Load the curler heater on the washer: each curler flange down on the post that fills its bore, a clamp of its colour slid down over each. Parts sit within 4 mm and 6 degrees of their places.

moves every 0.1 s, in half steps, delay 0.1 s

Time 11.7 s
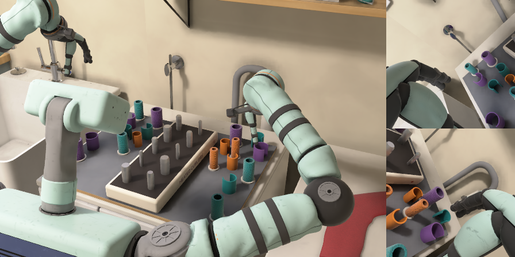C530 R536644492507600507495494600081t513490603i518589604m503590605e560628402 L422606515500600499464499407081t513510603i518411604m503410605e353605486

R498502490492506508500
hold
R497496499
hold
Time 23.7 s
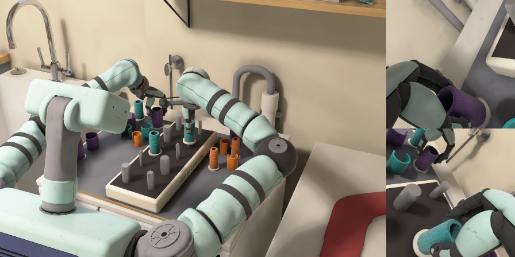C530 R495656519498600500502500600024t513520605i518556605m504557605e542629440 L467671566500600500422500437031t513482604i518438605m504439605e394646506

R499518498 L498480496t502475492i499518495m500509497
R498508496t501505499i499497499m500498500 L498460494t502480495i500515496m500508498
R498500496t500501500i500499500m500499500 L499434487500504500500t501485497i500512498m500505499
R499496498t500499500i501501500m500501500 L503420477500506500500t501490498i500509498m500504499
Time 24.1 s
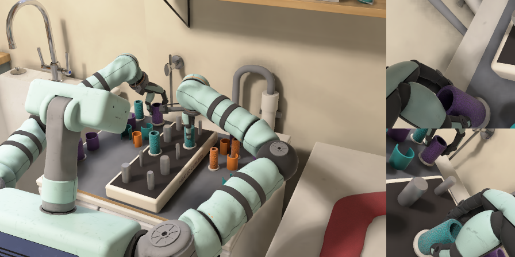C530 R495660519498600500502500600025t513519605i518557605m504557605e543632440 L467665565500600500422500437030t513482604i518439605m503440605e395644505

R499494498t500499500i501501500m500502500 L509422459500508500500t500492499i499506499m500503500
R499486498t500498500i500502500m500503500 L514434440500508500500t500494499i499505499m500502500
R499472498t500498500i500503500m500503500 L519448425500508500500t500495499i500504499m500501500
R503456492t500497500m500503500 L521462415500508500500t501496500i500503500e489486500
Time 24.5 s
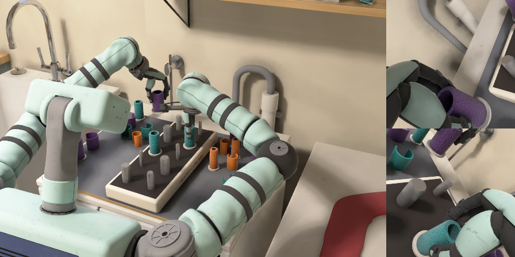C530 R495658519498600500502500600030t513517605i518559606m504560605e542631440 L470650556500600500418500442032t512484605i518439605m503440605e396637504

R513438484t500499500i500503500 L523474410500510500500m501500500e489490500
R532438472499500498500 L523484410497510499500t501494499m501501499e494496500
R554470454 L524492412497508499500t500495499
R567510442i499501500 L522498422498508501500t500497499i500503499
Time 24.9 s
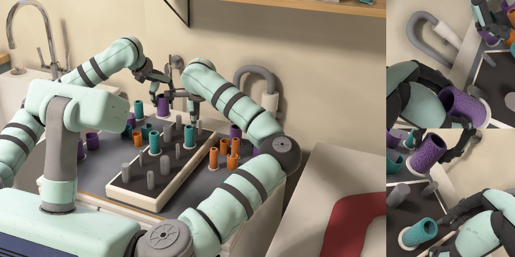C530 R500648514499600500502500600034t513516605i518562606m504562605e543626437 L475645537500600501415501448032t513484605i518438606m504439605e393634504

R562540446499498498500 L517498443498506501500t500496499m500501500
R547552461 L510498466t500493499i500505499m500502500
R524546479499500498500 L502498484t501489498i499507499m500503500
R505530491 Lt501484497i499510498m500505499
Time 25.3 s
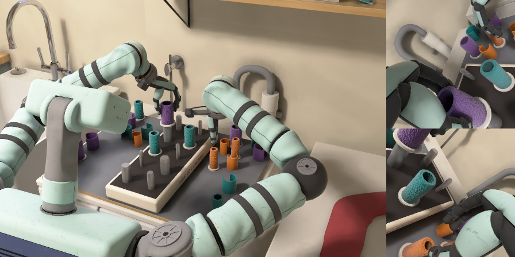C530 R512657505499600500501500600034t513516605i518563606m504562605e553631423 L479645527500600500413500450032t513484604i518439605m504439605e392633504

R497512497 Lt501485497m500504499
Lt501488498i500509498
Lt501490498i500507499m500503499
Lt501492499i500506499
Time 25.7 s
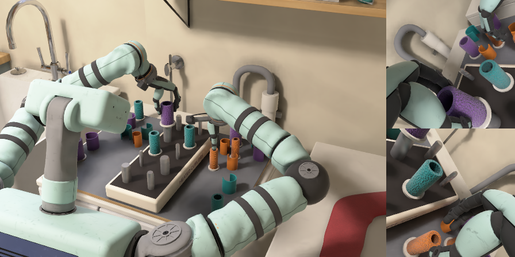C530 R512660504500600500501500600034t513516605i518563606m504562605e555632422 L478645526500600500413500451031t513483604i518439605m504440605e393633504

R499500498 L497498497t501493499i500505499m500502499
R499508498 L497500497503502501500t500494499
R497516499 L497504499t500494499i499504499m500501500
R497526499502500499500 L497506499503500501500i499505499
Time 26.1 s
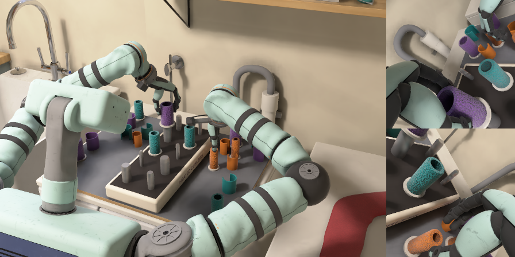C530 R512661504500600500501500600034t513516605i518563606m504562605e555633422 L478646526499600501413500451032t513484604i518439605m504440605e392634504

R497532499t500505500i500495500m500496500 L497508497t501492499m500502500
R498532496t500506500i500494500m500495500 L497510497t501491498i500506499m500503499
R498524496t500506500i500494500m500495500 L497512499t501491499
R497514499t500505500i500495500m500495500 L497516499t500492499
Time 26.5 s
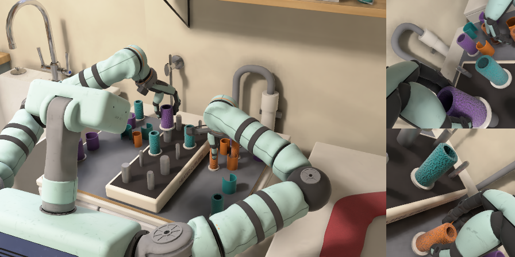C530 R512669504500600500501500600025t513520605i517558606m504558605e556636421 L478649526499600502413500451032t513483604i518439605m503440605e392635505

R497504499t500502499i500497499m500499500 L497520499
Rt501515495i500489496m500496498 L497528499
Rt503526489i499482493m500492496 L497534499m500502500
Rt503528488i499481492m500491496 L498532496t501493499i500505499
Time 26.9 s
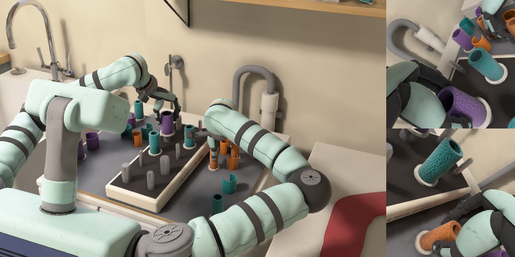C530 R512670504500600500501500600017t513524604i518554605m504555604e556637421 L478655527499600502413500451032t513484605i518439605m503440605e391638505

R497492499t504527488i499480492 L497526497
R497480499t503526489 L498516496t501494499m500502499
R495460498t503525490i500481493m500493498 L497508499t500496500i500503500m500501500
R492436497t503522491i500483494 Lt500499500i500501500m501500500
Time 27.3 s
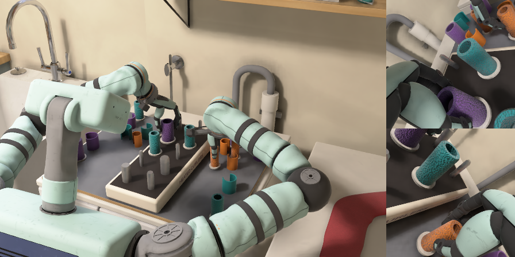C530 R512668504500600500501500600016t513526603i517554605m503554604e556637421 L478660527499600502413500451032t513484605i518439605m503440605e390642506

R486422497t503519493i500486495m500495498 L497494499t500501500i500499500m500499500
R474416496t502516495i499488496m501496498 L497492499t500501500i500498500m500498500
R461424495t502513496i499490497m501497499 L496488502499498498500t500502500i500498500m500497500
R440442492t502511497i499491497 L491482510499494498500t500503500i500497500m500497500
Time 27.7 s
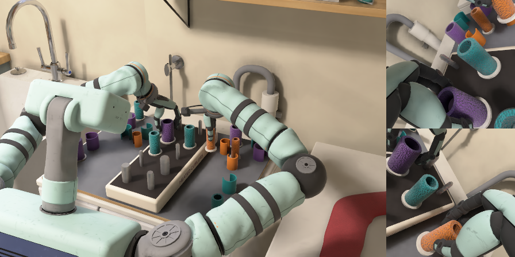C530 R508652504500600500501500600016t512525604i518554605m503554604e553630423 L478660527499600501413500451035t513485605i518437605m504438606e390642506

R425462492t502512496m500497499 L482480529500488500500i500497500m500496500
R416480491t502514496i500490497 L467482555500478500500
R423494493t502516495i500488496m500496498 L456484577502472499500
R446498494t503519493i499486495m500495498 L453488585502468499500
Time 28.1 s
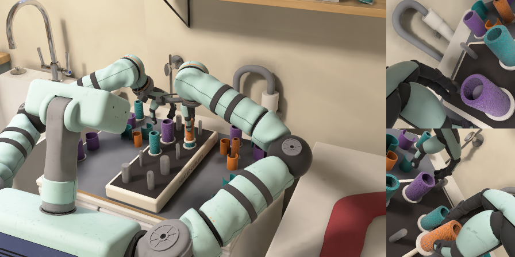C530 R493645502501600500501500600017t512525604i518554605m503554604e546622430 L473656536499600501420500440041t512488605i518434605m504434606e388640506

R467496494i499486495 L452490587499466498500
R485496495t503520493i499485495m500494498 L452494587500468500500
Rt503520493 L452496587502468499500t500499500
L453498589502466499500
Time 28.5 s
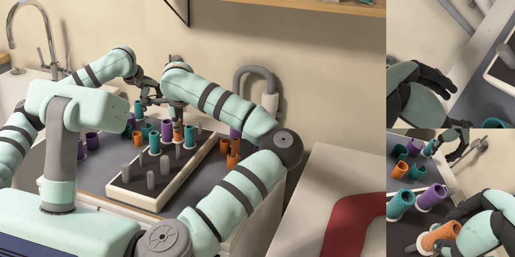C530 R486645502500600500501500600016t513525604i518554605m503554604e543620433 L463655556500600500436500423042t512488605i518434605m504434606e387638506

Rt503519493i499486495 L452502587502466499500
Rt502517495i499487496m501495499 L453506585502468499500
Rt502516495i499488496m501496499 L460510571503472501500
Rt502515496 L473514546503480501500
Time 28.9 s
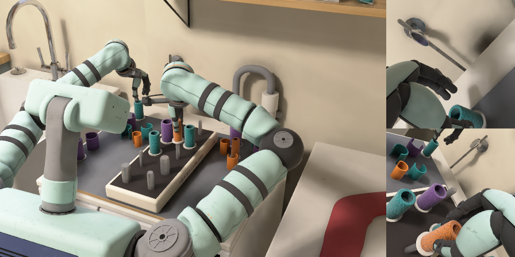C530 R487645502500600500501500600016t513525604i517554605m503554605e543620433 L453657575501600499457500410041t512487605i518434605m504434606e391637505

Rt502513496i500490497m500497498 L486512523502488499500
Rt502511497i500491498m500497499 L492504508
Rt501510497i500492498m500498499
hold
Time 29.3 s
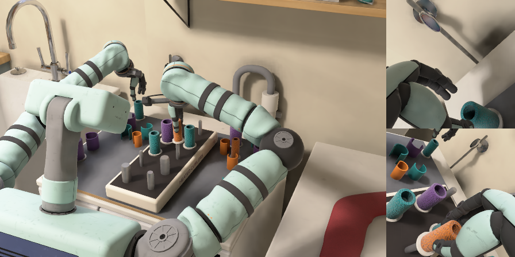C530 R487645502500600500501500600017t513525604i518554606m503554605e543620433 L450659580501600500464500407041t512487605i518434605m504434606e395637504

hold
hold
Rt502511497i499490497m501497499
Rt502512497 L499498492
hold
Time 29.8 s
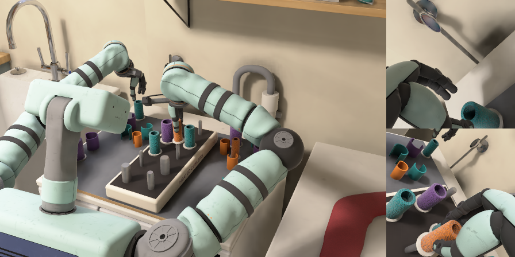C530 R487645502500600500501500600017t513525604i517554606m504554605e543620433 L450659580500600500464500407041t512487605i518434605m504434606e395637504

hold
hold
R501500497500500506500 L500506494
R503502497503500512500 L499516492501500502500
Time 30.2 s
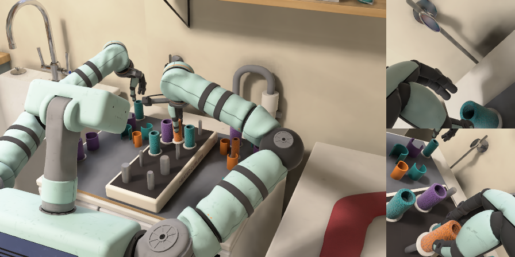C530 R487645502500600500501500600017t513524604i517554606m504554605e543620433 L450660580501600500464500407041t512487605i518434605m504434606e394637505

R501506497504500509500 L497528493
R499510498t501511497i500491497 L498536494t500497500i500503500m500503500
R497510499 L497534497t500495500i500505500m500506500
R497510499 L497528497t500495500i500505500
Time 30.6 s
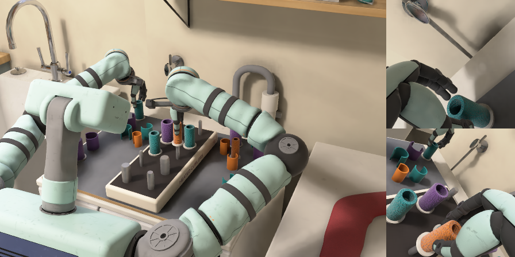C530 R487648502494600502501498600017t513524604i518554605m504554605e545623432 L450667580499600500464500407038t513486605i518435605m504435606e392641506

R498514496 L498518494t500495500i500506500m500506500
R500520496t502512497 L498508494t500498500i500503500m500502500
R499526498i499491497 Lt501489498i499507499m500504499
R499532498 Lt502478493i499514496m500508497
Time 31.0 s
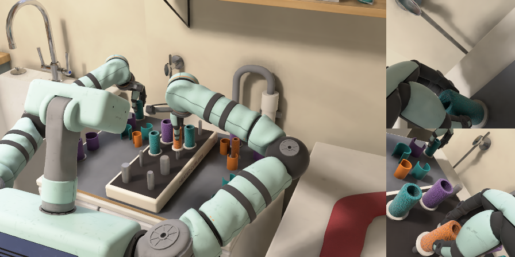C530 R487652502494600502501498600017t513524604i518554605m504554605e546625432 L450670579500600500464500407028t513481605i518441606m504441606e390644506

R499532498
R499528498 L498494496t501482494m500508497
R499520498 L500482496500504500500t501484496m500507498
R499512498t501509497i500493498m500498499 L503464492500508500500t501485496i499511497
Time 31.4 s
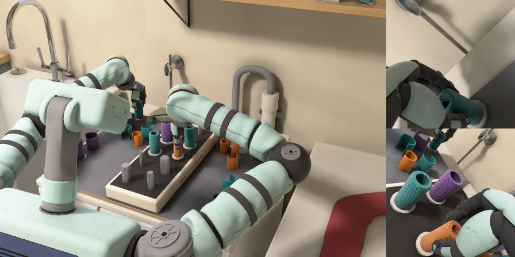C530 R487659502494600502501498600017t513524604i517554605m504554604e547628432 L450670580499600500464500407024t513478604i518442605m503442605e390644506

Rt500503500i500498500m500499500 L510438483500514500500t501486496i500510497m500506498
Rt500499500i500501500m500501500 L523418471500520500500t501488497i500508498m501504499
R499494498t500499500i500501500m500502500 L540418455500524500500t500490498i500507499
R499490498t500498500i500502500m500502500 L553432441500524500500t500491498i499506499
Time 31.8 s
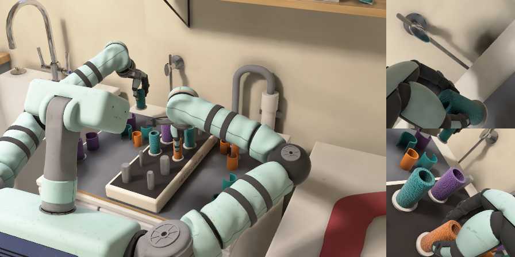C530 R487660502494600502501498600020t513523605i518555606m504555605e548629432 L454656576500600500452500412024t513479604i518443605m503442605e394638505

R499478498500504500500t500498500i500502500m500503500 L562448431500524500500t500491498m500504499
R502464499500508500500m500502500 L566462425500524500500t501492498i499505498m500503499e526480489
R514446503499514498500t500495500i500506500m500506500 L568476424500524500500t501493499i500504499
R532434510499522498500 L570484423497524499500t501494499
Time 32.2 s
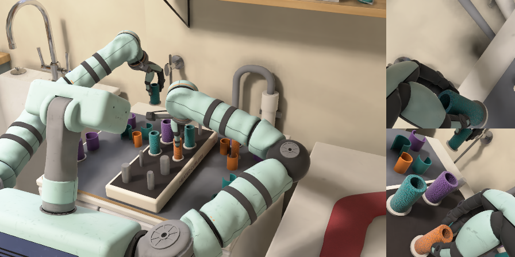C530 R488655502495600502506499600024t513520605i518557606m504558605e547627433 L469647561499600501437500422025t512480604i518442605m504442605e399632503

R558452519499524498500 L570490423497524499500t501490498i500506499m500504499
R579480528498524496500 L565494427500522500500t501488497i500507498
R589498532498524496500m500501501 L549498445500516500500
R591506532498526496500 L531498465500512500500
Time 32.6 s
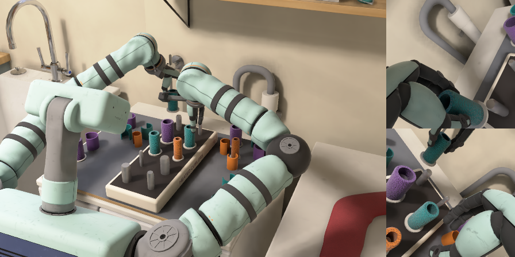C530 R502647508496600501523500597033t513517605i518562606m504562605e546622431 L484645546499600500425500434024t513480604i518443605m504442605e405631500

R588512530498526496500 L513498484
R584518530500524496500
R576532527500524496500 L495496498499500498500
R564542523499522498500
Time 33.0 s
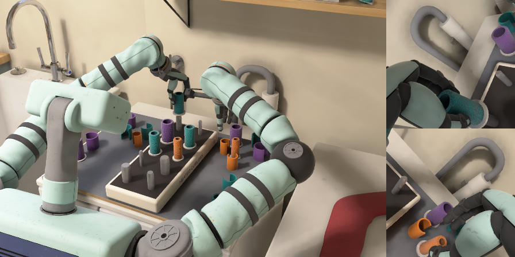C530 R521651515498600500541500591034t513516605i518562606m504563606e548625429 L487646543499600500422500437024t513479604i518443605m504442605e408631499

R538540514499518498500
R517532504501512497500
R502514499
hold
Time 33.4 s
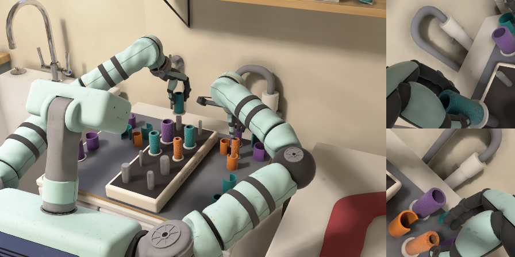C530 R529660517499600500551500586034t513516605i518562606m504563606e549629430 L487646543500600500422500437024t513479604i518443605m504442605e407631500

hold
R497498499 L497498497
hold
R497504499 L497500497503500501500
